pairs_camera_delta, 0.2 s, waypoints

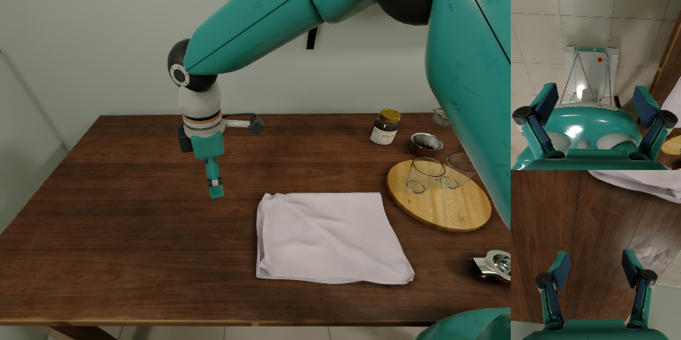R -86 18 527, 1 72 69, 26 67 -70, 70. L -77 267 121, 1 72 69, 1 -69 72, 96. Camera 506, -1 -72 -69

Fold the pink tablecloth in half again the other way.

done
